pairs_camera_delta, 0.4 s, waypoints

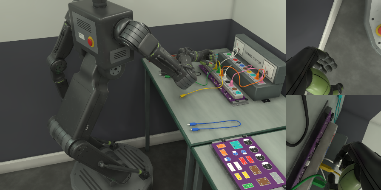R 422 -176 1696, 90 43 -6, 30 -52 80, 12, tips 18 28 107, 18 66 108, 6 44 74, -10 40 65, -21 39 59. L -512 244 1859, -32 92 -20, 5 -20 -98, 36, tips 15 -21 124, 21 -72 126, 4 -73 125, -12 -73 122, -27 -75 109. Base. Camera 1668, -1 -83 -55

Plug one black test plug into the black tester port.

R: position x=-39 y=-35 z=-12 rotation rx=+1.4 ry=-5.0 rz=+5.6 grip=+1 thumb thumb_x=+0 thumb_y=-1 thumb_z=+0 index index_x=+0 index_y=+0 index_z=+0 middle middle_x=+0 middle_y=+0 middle_z=+0 ring ring_x=+0 ring_y=+0 ring_z=+1 little little_x=+0 little_y=+0 little_z=+0 | L: position x=+0 y=+0 z=+0 rotation rx=+0.1 ry=+0.0 rz=+0.0 grip=+1 thumb thumb_x=+0 thumb_y=+0 thumb_z=+0 index index_x=+0 index_y=+0 index_z=+0 middle middle_x=+0 middle_y=-1 middle_z=+0 ring ring_x=+0 ring_y=+0 ring_z=+0 little little_x=+0 little_y=-1 little_z=+0 | base forward=+0 left=+0 turn_left=+0.0
